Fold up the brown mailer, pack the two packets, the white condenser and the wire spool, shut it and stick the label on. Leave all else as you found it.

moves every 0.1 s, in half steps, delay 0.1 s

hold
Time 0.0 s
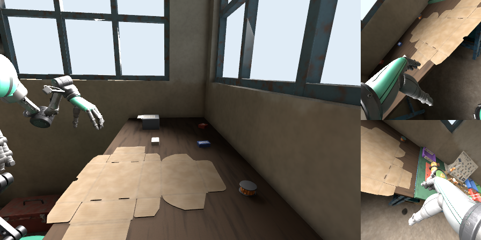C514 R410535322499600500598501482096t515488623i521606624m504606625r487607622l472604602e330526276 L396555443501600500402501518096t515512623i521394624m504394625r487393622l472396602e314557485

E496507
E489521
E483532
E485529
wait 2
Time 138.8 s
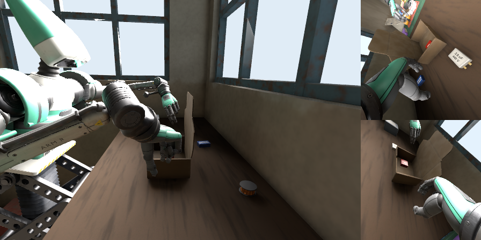C514 R490551351506599516542483589040t515519624i523574625m506575625r490540566l479539560e406535292 L495552479540591503488502599068t515495624i524412626m507412625r490460566l478461560e402520539

L520500600500496506500
L536500551502494506500
L553500492502494506500
L569500441502496506500
L579500410500496506500
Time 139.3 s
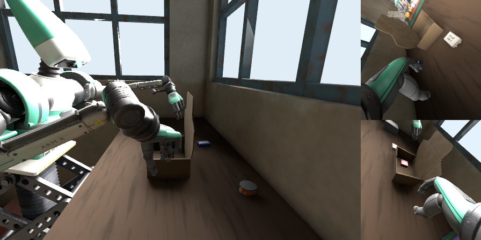C514 R490551351506599516542483589040t515519624i523574625m506575625r490540566l479539560e406536292 L502552498535594503484503599069t515495624i524412626m507412625r490460566l478461560e405519538

L582500398500494506500
L582500398502494506500
L582498398502494504500
L578502402500496504500
L569512411500496502500
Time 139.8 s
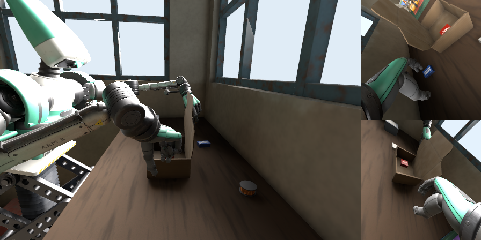C514 R490551351506599516542483589040t515519624i523574625m506575625r490540566l479539560e407536292 L523552474529596504480502598068t515495624i524412626m507412625r490460566l478461560e429519520

L554530432500496502500
L531556462
L511562485
L502538498
hold
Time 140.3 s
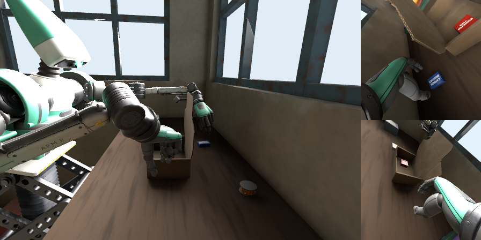C514 R490552351506599516542483589040t515519624i523574625m506575625r490540566l479539560e407536292 L535562460526597505477501597069t515495624i524412626m507412625r490460566l478461560e440522505

hold
hold
L494532500t500495500i500504500m500505500
L488562501
L490570501i500504500m500505500
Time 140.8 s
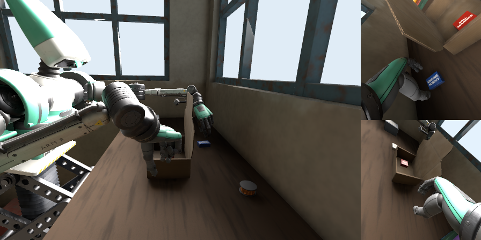C514 R490551351506599516542483589040t515519624i523574625m506575625r490540566l479539560e406536292 L535566460527596505477502597067t515494624i524412626m507413625r490460566l478461560e440523506

L496552500t500496500i500504500m500505500
L498536500t500496500i500504500m500505500
L498520500t500496500i500504500m500505500
L500508500t500496500i500505500m500505500
Lt500496500i500505500m500505500
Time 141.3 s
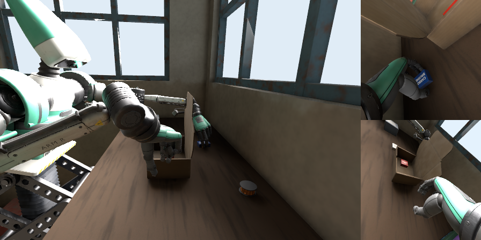C514 R490551351506599516542483589040t515519624i523574625m506575625r490540566l479539560e407536292 L533578460526596505477502597053t515488624i524419626m507421625r490460566l478461560e439529506

Lt500496500i500505500m500505500
Lt500496500i500505500m500505500
Lt500496500i500506500m500505500
Lt500496500i500506500m500505500
Lt500496500i500506500m500506500
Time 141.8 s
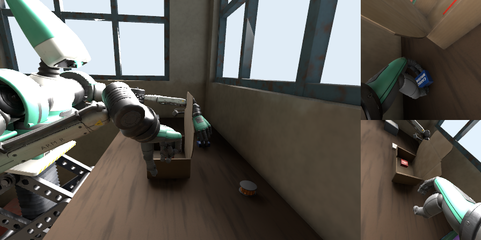C514 R490551351506599516542483589040t515519624i523574625m506575625r490540566l479539560e406536292 L533578460526596504477502597041t515482624i524424626m507428626r490460566l478461560e439529506

L500498500t500501500i500506500m500500499
L500490500i500506500
L500476500t500498499i500502499m500502499
L500452500t500491499i500502499m500505499r500500499l500500499
L500436500t501485498i499504499m499507499r500500497l501500497
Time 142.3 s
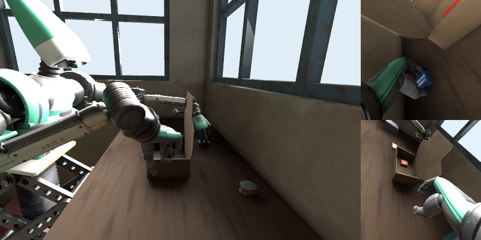C514 R490552351506599516542483589040t515519624i523574625m506575625r490540566l479539560e407536292 L533577460526596505477501597039t515484625i524431626m507430625r490460566l478461560e439528506

L498424500t501483497i499506499m499507498
L498426500t501485498m499508498r500500497
L500450500i499507498r500500497l501499497
L500480500
Lt500486497r500500497
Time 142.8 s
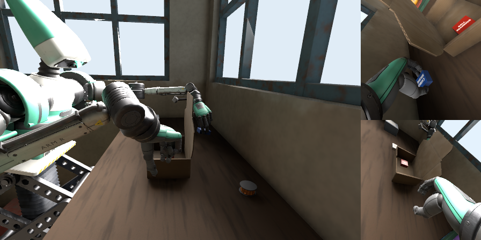C514 R490551351506599516542483589040t515519624i523574625m506575625r490540566l479539560e407536292 L533560460527596505477502597035t516481625i523430626m506431625r490460562l479461556e439521507

Lr500500497l500500498
L498494502
L487470511500502500500i500506499r500499497l500500498e491482515
L470448524
L442456546500502500500
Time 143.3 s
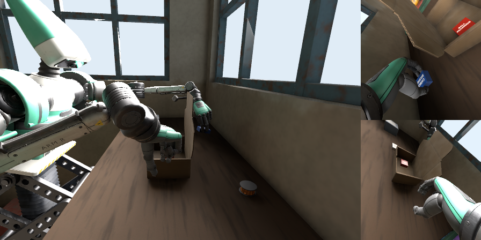C514 R490552351506599516542483589040t515519624i523574625m506575625r490540566l479539560e407536292 L532558461526596504478502598035t515481624i523431625m506431625r490460558l479460553e439520508

L419482566500504500500r499499499l500499499
L408498577
L406500577498504502500
L406498573500506502500r500498499l500499499
L411498565500506502500
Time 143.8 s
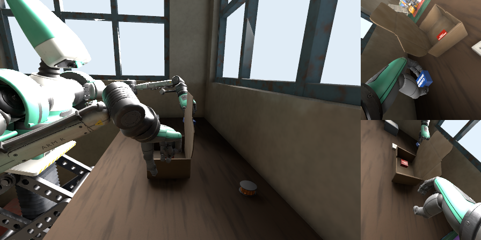C514 R490551351506599516542483589040t515519624i523574625m506575625r490540566l479539560e407536292 L513552476527596504480502598035t515481624i524431625m506431625r490459557l478459551e421518528

L425500536500506502500
L442500497
L466500445500504502500
L486500405500506502500
L493502383500506502500e546494476
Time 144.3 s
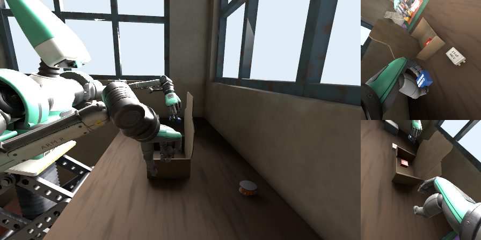C514 R490551351506599516542483589040t515519624i523574625m506575625r490540566l479539560e407536292 L495552480527596503484502599035t515481624i524431625m506431625r490457556l478458551e407519537

L493500381500504500500e548492472
L493498385500504500500e553492466
L493498385500504500500
L495500383500504500500
L493500383500506500500
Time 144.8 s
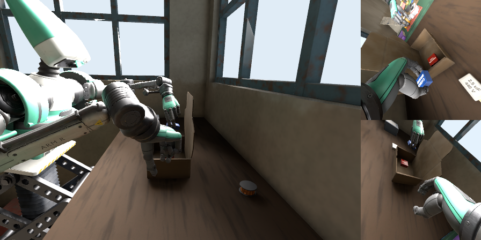C514 R490551351506599516542483589040t515519624i523574625m506575625r490540566l479539560e406536292 L494552450526597502489501599035t515481624i524431625m506431625r490457556l478458551e420517529

L493498383
L493498383498504500500
L495498385498504498500
L495502391498504498500e548488430
L495518411500504500500e537494441
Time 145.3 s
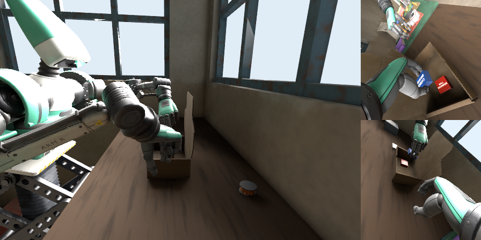C514 R490551351506599516542483589040t515519624i523574625m506575625r490540566l479539560e406536292 L492553419526597501493501600035t515481624i524431625m506431625r490457556l478458551e436516513

L495540435m500508497
L497566468
L501578490498500498500
L500578500
L498570502
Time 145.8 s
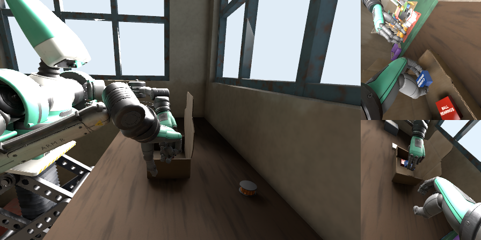C514 R490552351506599516542483589040t515519624i523574625m506575625r490540566l479539560e406536292 L492565405525597500495501600035t515481624i524431625m506431625r490457556l478458551e442519503

L498554502
L500538500
L500518500
hold
hold
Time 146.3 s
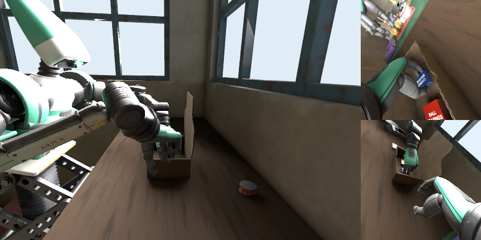C514 R490551351506599516542483589040t515519624i523574625m506575625r490540566l479539560e406536292 L492577405526597500495501600035t515481624i524431625m506432624r490457556l478458551e441525503

hold
Lt500493499i499503499m500504499
Lt500499500i500499500m500501500
Lt500501500m500499500
Lt500501500i500498500m500498500
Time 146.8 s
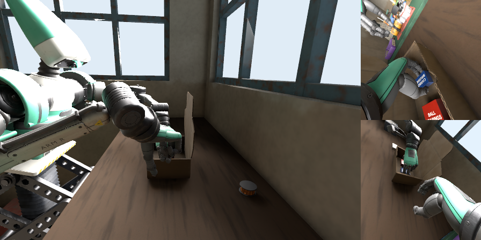C514 R490551351506599516542483589040t515519624i523574625m506575625r490540566l479539560e406536292 L492577405526596500495501600036t515482624i523431625m506432624r490457556l478458551e441525503

L500498500t500502500i500498500m500498500
Lt500502500i500497500m500497500
Lt500507500i500490500m500490500r500501504l500501503
L500498500t500511500i500485500m500485501
Li500486500m500485501r500502507l501502506
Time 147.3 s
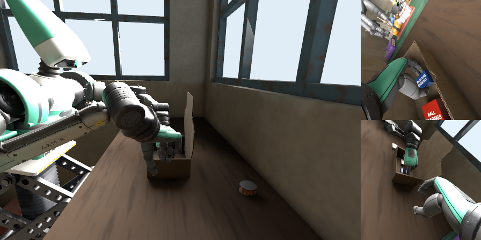C514 R490551351506599516542483589040t515519624i523574625m506575625r490540566l479539560e406536292 L492578405526597500495501600045t515486625i524426625m506427625r490457556l478458551e441525503

Lt500505500l500501503
Lm500496500r500500503
Lr500500502l500500502
Lr500500502
hold
L500478500r500500502l500500502
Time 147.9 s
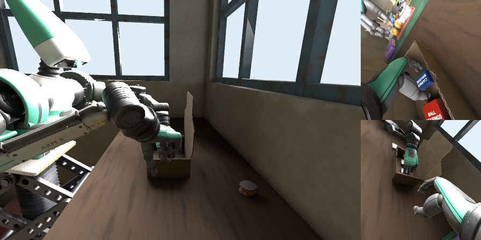C514 R490551351506599516542483589040t515519624i523574625m506575625r490540566l479539560e406536292 L492577405526597500495501600068t515495625i524412625m506412626r490459564l478460558e441525503

L500440500r500501501
L500412500l501500501e502456502
L500408502
L497420508500506500500l501501501
L495438518500514500500
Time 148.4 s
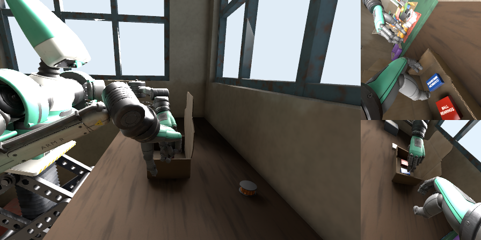C514 R490551351506599516542483589040t515519624i523574625m506575625r490540566l479539560e406536292 L492560405526596500495502600068t515495625i524412625m506412626r490460566l479460559e442518503

L489458531500522500500
L484478547500532500500
L481490557500538500500
L481496559500540500500
L481500557500540502500
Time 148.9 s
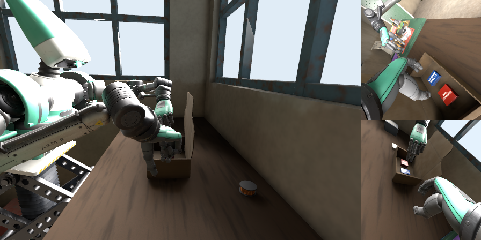C514 R490551351506599516542483589040t515519624i523574625m506575625r490540566l479539560e406536292 L488552415526596493521501598068t515495625i524412625m506412626r490460566l479461560e438518509

L481500557500540502500
L481500557500540500500
L481500557500540500500
L481502557500540502500
L483500557500540502500
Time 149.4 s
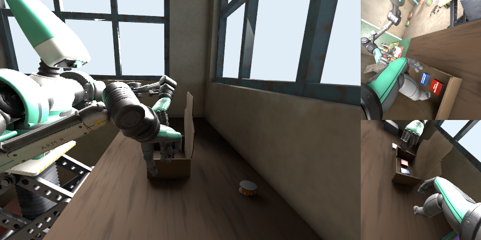C514 R490551351506599516542483589040t515519624i523574625m506575625r490540566l479539560e406536292 L483552430523596484554501584068t515495625i524412625m506412626r490460566l479461560e434521515

L481500557500540500500
L481500557502540500500
L481500557502538500500
L484502555502538500500
L483502557500540500500
